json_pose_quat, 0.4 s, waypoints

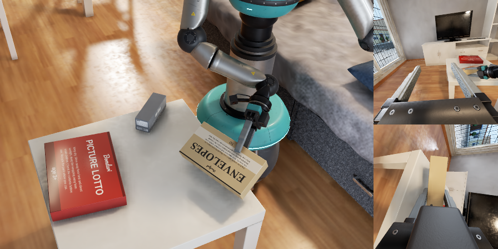R 409 50 546, 89 -13 -44, 41 -20 89, 39. L 347 416 775, 75 -65 -7, -66 -75 -1, 80. Camera 1265 128 1395, -72 -20 -67, -30 95 3
{"right": {"position": [0.409, 0.050, 0.546], "rotation": [0.375, 0.679, 0.508, 0.374], "gripper": 0.039}, "left": {"position": [0.347, 0.416, 0.775], "rotation": [0.235, 0.683, -0.260, 0.641], "gripper": 0.080}}

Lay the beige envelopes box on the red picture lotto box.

{"right": {"position": [0.442, -0.024, 0.586], "rotation": [0.394, 0.710, 0.465, 0.353], "gripper": 0.000}}
